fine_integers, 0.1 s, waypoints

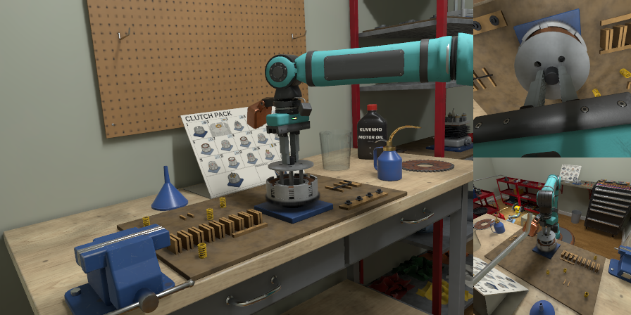R 683 203 153, 0 0 -100, 9 100 0, 21. Camera 3 968 361, 75 -64 -19, -66 -75 -8
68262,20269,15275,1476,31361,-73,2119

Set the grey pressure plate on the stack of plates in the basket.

68249,20272,15235,1476,31354,-70,23
